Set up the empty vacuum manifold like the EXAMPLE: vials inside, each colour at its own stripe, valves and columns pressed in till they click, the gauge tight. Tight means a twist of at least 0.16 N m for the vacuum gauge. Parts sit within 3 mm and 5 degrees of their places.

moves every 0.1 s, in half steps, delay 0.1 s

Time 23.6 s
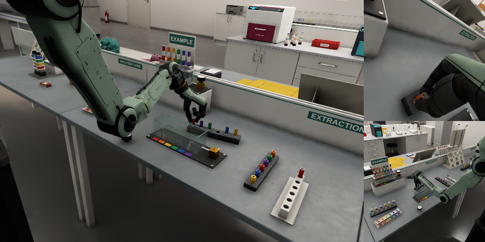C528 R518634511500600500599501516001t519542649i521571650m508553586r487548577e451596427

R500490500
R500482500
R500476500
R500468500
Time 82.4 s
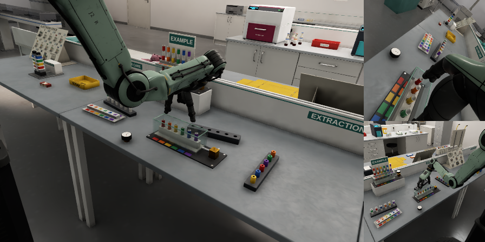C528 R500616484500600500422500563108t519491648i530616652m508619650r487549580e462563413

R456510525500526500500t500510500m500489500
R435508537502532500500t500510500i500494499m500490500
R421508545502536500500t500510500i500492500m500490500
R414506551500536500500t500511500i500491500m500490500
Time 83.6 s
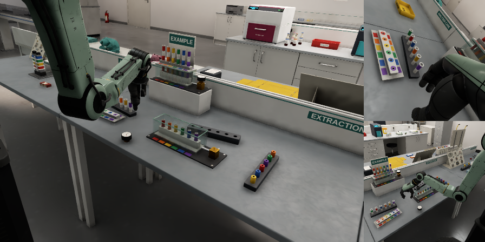C528 R448620516500600499489501599046t519523649i531588650m508588650r487549580e436571404

R404508558502536500500t500502500i500499500m501500500r500500501
R406510556502534500500r500500501
R409512554502534500500i500502500m500501500
R411516553502536500500
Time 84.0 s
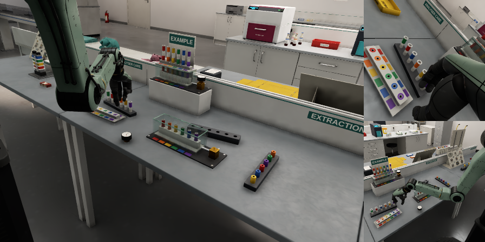C528 R427622529500600499516501599042t519525649i531586650m509587650r487549580e431569411

R414520551502536500500
R423524547502534500500
R435528539502534500500
R455532527502528500500
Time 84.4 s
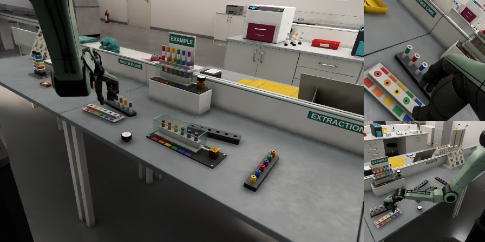C528 R410628540500600500542500591043t519525649i531587650m508587650r487549580e422564425

R474532515502522500500
R489530506500514500500
R496526501
R500516498
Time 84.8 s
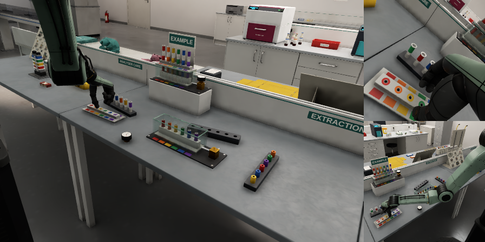C528 R404635543500600500555500583043t519525649i531587650m508587650r487549580e416559434

hold
hold
R502508500
R502518498500498502500
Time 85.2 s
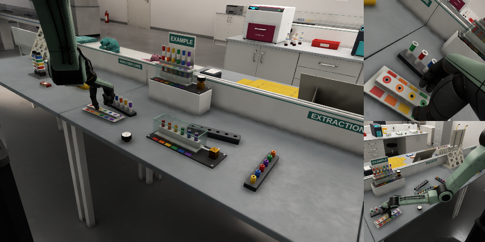C528 R404636543500600500555500584043t519525649i531587650m508587650r487549580e416559434

R502524498
R502524500t500502500i500499500m500499500
R500518500t500506500i500495500m500495500
R500512500t500509500i500492500m500492500
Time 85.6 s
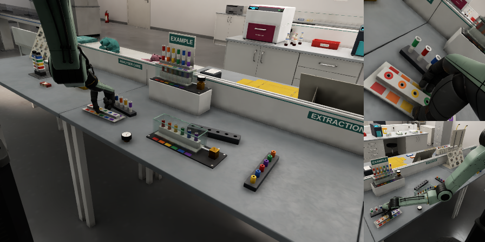C528 R405641543499600500554500584041t519526649i531587650m508586650r487549580e416558436

R500506500t500511500i500490500m500490500
Rt500501500i500499500m500499500r500500499
Rt501505498i500499499m500499499r500500498
Rt501512496i499496498m500496498r500500496
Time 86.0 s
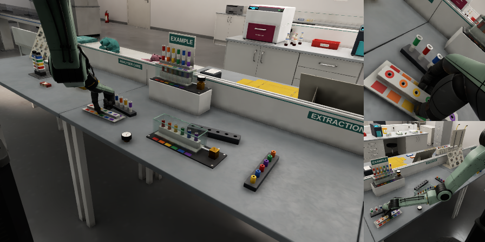C528 R405642543499600500554500584028t519533649i531580650m508580650r487549580e416558436

Rt501517495i499493498m500493497
Rt501515496r500500496
R500496500i499492498m499493497r500500497
R500492500m499493498r500500497
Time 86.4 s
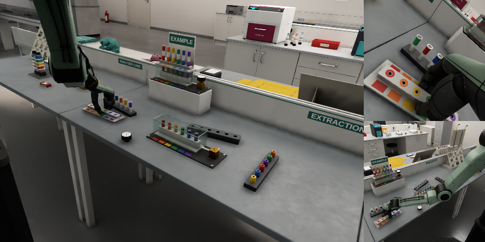C528 R405643543499600500554500584024t520536648i530579649m508579649r487549575e416558436

R500486500r500500497
R500478498t501515496r500501497
R505468495
R514460491r500501497
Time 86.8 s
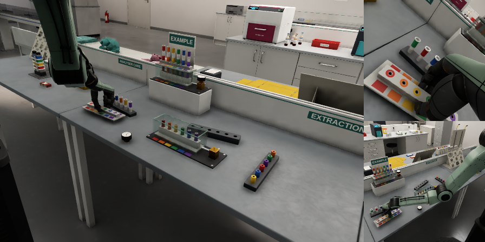C528 R405639542499600500554500584024t520536648i530579649m508579649r487549571e416559435

R532454482500502500500
R549452469
R563454462r500501498
R570460458
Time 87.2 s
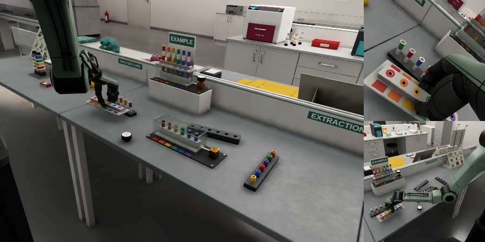C528 R413629537499600500555500584024t520536648i530579649m508579649r487550569e420563427

R575466456500502500500
R575470456
R575472456498502498500
R575476454
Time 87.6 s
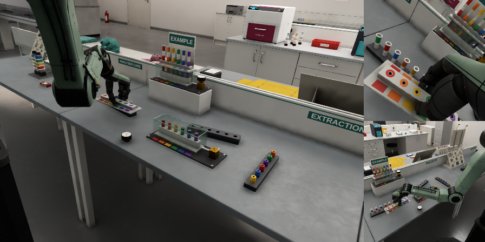C528 R429622527499600501556500583024t520536648i530579649m508579649r487551567e427568415

R575478454500502500500
R575480454500502500500
R577480455
R577482455498502498500
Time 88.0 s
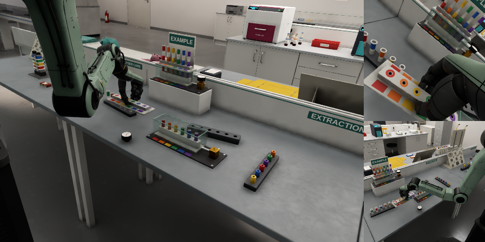C528 R446617517499600501556500583024t520536648i530579649m508579649r487551567e431571405

R577482455
R575484452500504500500
R577486453
R577488453
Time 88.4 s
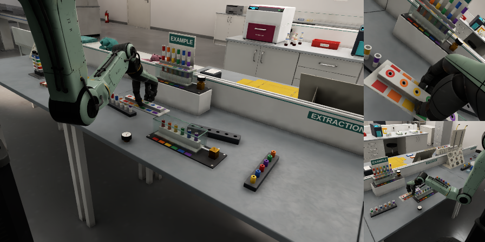C528 R463614507499600501558500581024t520536648i530579649m508579649r487551567e433572397

R577488455498502498500
R577490455
R577492453
R577496453500502500500
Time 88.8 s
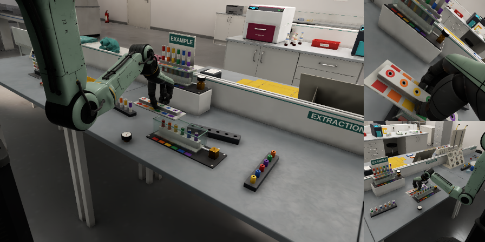C528 R480612497499600500559500581024t520536648i530579649m508579649r487551567e433572392

R577500453
R573504454500504498500
R561514462
R544522475
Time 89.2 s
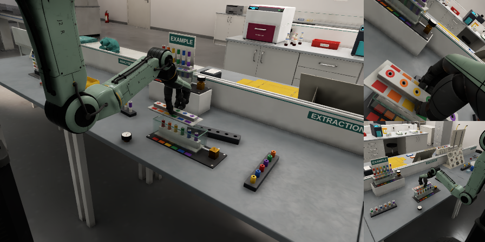C528 R497612486499600501560500580024t519536648i530579649m508579649r487551567e434572390

R523524488
R505524495
hold
R498502500
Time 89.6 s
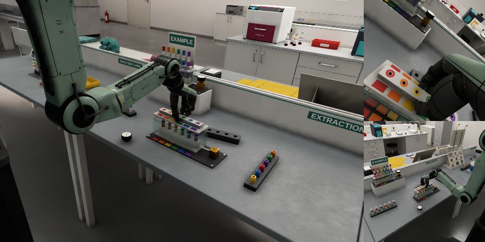C528 R501618483499600501560500580024t519536648i530579649m508579649r487551567e434572390

hold
hold
R500502500498500500500
R498506498
R498506498
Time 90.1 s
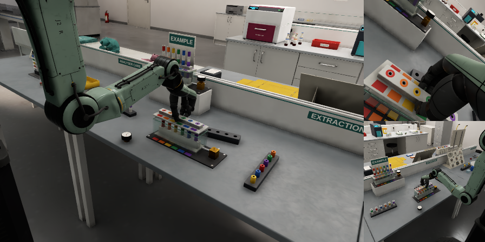C528 R501618484500600500560500580024t519536648i530579649m508579649r487551567e434572390

R500504500
R500504500
R500506500
R500510500
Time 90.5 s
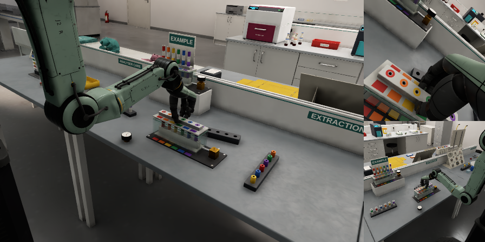C528 R501620483500600500560500580024t519536648i530579649m508579649r487551567e433572390

R500510500
hold
hold
hold
